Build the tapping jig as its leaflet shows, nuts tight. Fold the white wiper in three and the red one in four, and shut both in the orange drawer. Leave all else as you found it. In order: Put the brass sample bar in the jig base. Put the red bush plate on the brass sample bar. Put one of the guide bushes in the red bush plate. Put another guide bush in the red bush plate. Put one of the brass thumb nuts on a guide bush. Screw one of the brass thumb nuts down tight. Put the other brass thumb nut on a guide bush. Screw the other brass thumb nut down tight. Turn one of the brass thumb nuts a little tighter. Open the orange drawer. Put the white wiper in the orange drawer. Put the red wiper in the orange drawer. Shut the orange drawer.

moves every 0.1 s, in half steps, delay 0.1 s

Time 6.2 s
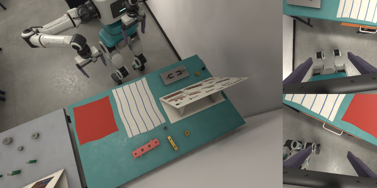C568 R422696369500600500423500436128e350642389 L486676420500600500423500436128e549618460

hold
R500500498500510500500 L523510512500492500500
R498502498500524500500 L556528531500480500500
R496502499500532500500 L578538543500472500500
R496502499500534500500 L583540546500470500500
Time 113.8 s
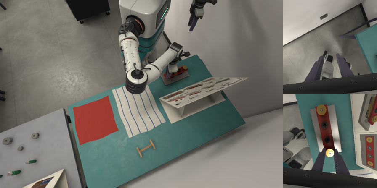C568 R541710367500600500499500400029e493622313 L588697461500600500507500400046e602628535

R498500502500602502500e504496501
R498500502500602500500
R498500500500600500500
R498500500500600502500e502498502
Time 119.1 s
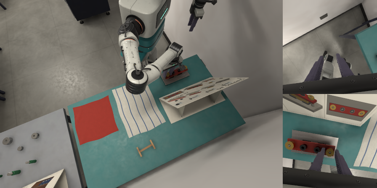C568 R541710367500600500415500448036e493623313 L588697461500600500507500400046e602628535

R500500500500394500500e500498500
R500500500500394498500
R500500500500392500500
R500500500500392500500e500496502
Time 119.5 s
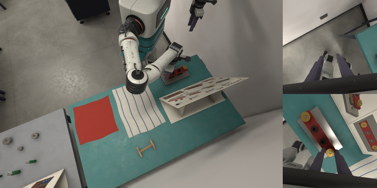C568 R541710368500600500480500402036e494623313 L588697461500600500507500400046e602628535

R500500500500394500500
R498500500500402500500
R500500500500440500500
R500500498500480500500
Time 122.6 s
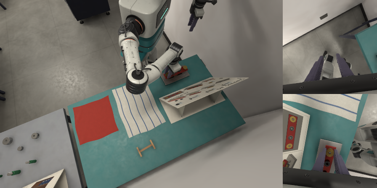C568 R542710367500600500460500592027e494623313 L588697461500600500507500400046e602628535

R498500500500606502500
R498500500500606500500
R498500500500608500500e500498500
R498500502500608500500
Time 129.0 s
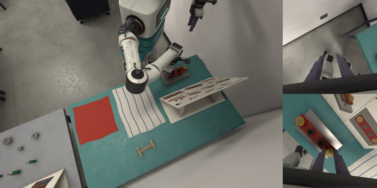C568 R541710367500600500446500416029e493622313 L588697461500600500507500400046e602628535

R500500500500606500500e502498502
R500500500500606500500
R498500500500608500500
R498500500500608502500e502500502
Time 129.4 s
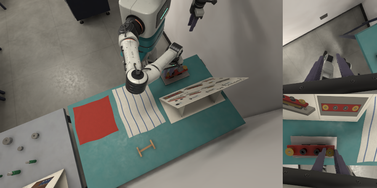C568 R541710367500600500402500482029e493623313 L588697461500600500507500400046e602628535

R498500500500606502500
R498500500500606500500e503496504
R498500500500608500500
R498500500500608500500
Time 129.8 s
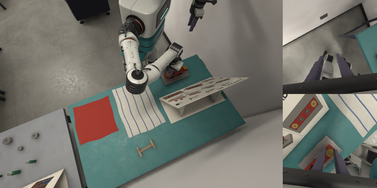C568 R541710367500600500420500560029e493622313 L588697461500600500507500400046e602628535

R498500500500606500500e502500502
R498500500500606502500
R498500500500606502500
R498500500500606500500e500496502
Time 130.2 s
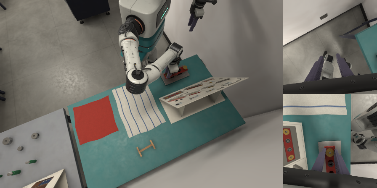C568 R541710367500600500489500599029e493623313 L588697461500600500507500400046e602628535

R498500500500608500500
R498500500500608502500
R498500500500606502500e505496503
R498500502500606500500
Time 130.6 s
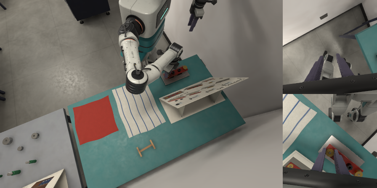C568 R541710367500600500566500575029e493623313 L588697461499600500507500400046e602628535

R498500502498608500500
R498500502500608502500
R498500502500606500500e500496500
R498500500500598500510
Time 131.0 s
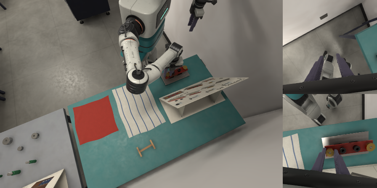C568 R541710367500600500600500503029e494623313 L588697461500600500507500400046e602628535

R498500500500560500507
R498500500500522502500
hold
hold
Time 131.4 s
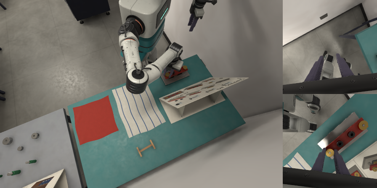C568 R541710367500600500590500456029e494622313 L588697461500600500507500400046e602628535

R502500500
hold
hold
hold
R500500500500454498500
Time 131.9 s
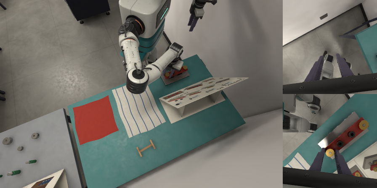C568 R541710367499600500590501456036e494622313 L588697461500600500507500400046e602628535

R500500500502408500500e498498500
R500500500502394500500
R502500500500392500500
R500500500500392500500e502496502
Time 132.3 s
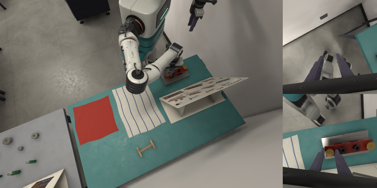C568 R541710367500600500598500520036e493622313 L588697461500600500507500400046e602628535

R500500500500392500500
R500500500500392500500
R498500500500392500500
R500500500502392500500e498498500
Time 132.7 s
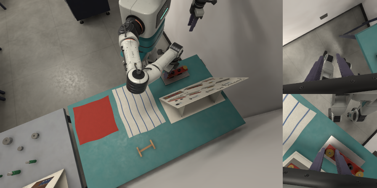C568 R541710367499600500551501586036e494622313 L588697461500600500507500400046e602628535

R500500500502392500500
R500500500500394500500
R500500500500394500500e500496500
R500500500500392500500
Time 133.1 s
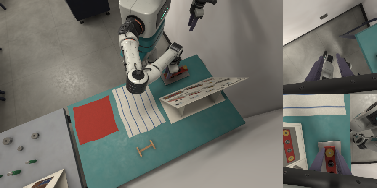C568 R541710367500600500471500596036e494623313 L588697461500600500507500400046e602628535

R500500500500392500500
R500500500502392500500
R500500500502392500500e498498500
R500500500500394500500
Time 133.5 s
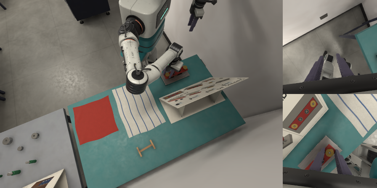C568 R541710367500600500410500543036e493623313 L588697461500600500507500400046e602628535

R500500500500394500500
R500500500500392500500e500498500
R500500500500392500500
R500500500500392500500
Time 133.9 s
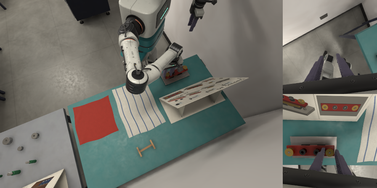C568 R541710367500600500407500463036e494623313 L588697461500600500507500400046e602628535

R500500500500392500500e500496502
R500500500500392500500
R500500500500392500500
R500500500500394500500
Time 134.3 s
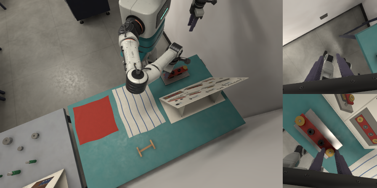C568 R541710368500600500465500406036e493622313 L588697461500600500507500400046e602628535

R500500500500394500500e505494503
R500500500500392500500
R500500500500400500500
R500500498500438500500
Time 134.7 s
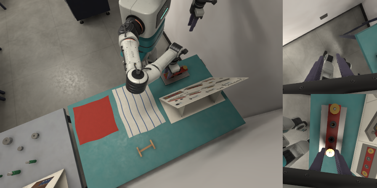C568 R541710368500600500545500411036e494622313 L588697461500600500507500400046e602628535

hold
hold
R500500502500500500464
hold
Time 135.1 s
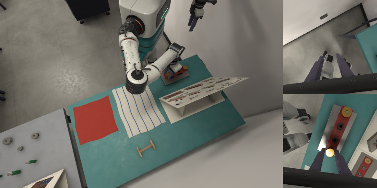C568 R541710367500600500560500420036e493623313 L588697461500600500507500400046e602628535

hold
hold
hold
hold
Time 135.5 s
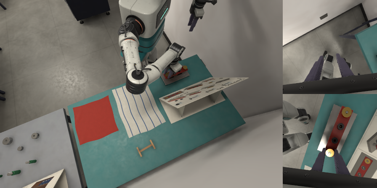C568 R541710367500600500560500420029e494623313 L588697461500600500507500400046e602628535

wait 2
R498500500500544500500
R498500500498590500500e502496500
R498500500498604500500
R498500500500602500500
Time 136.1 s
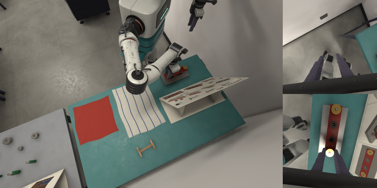C568 R541710367500600500530500405029e494623313 L588697461500600500507500400046e602628535

R498500500500602500500e500498500
R498500500500604502500
R498500500500604502500
R498500502500604500500e500498500
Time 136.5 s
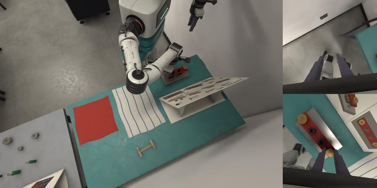C568 R541710367500600500453500412029e494623313 L588697461500600500507500400046e602628535

R498500502500604500500
R498500502500604500500
R498500502500604500500e500496500
R498500502500604500500
